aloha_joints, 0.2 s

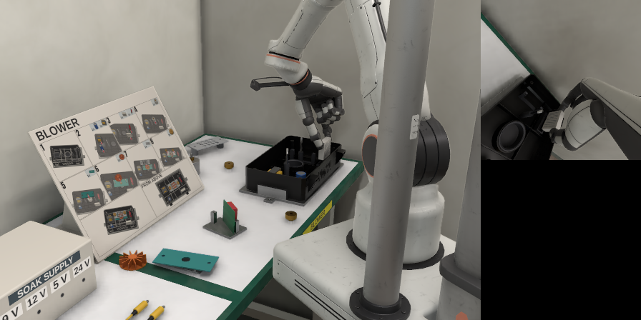R joints 14 29 100 -70 58 60, 599 -282 101, -30 -16 -94, 49 -87 -1, 28, tips 21 34 177, 22 101 178, 9 64 89, -14 61 79, -31 60 72. Torso joints 505. Camera -547 705 632, 79 -49 -37, -53 -85 0
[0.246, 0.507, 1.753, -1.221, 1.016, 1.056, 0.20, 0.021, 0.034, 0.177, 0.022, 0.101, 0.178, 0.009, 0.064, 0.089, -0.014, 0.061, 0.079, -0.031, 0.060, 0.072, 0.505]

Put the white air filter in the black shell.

[0.245, 0.516, 1.754, -1.225, 1.011, 1.066, 0.09, 0.022, 0.049, 0.174, 0.024, 0.086, 0.175, 0.009, 0.064, 0.089, -0.014, 0.061, 0.079, -0.031, 0.060, 0.072, 0.505]
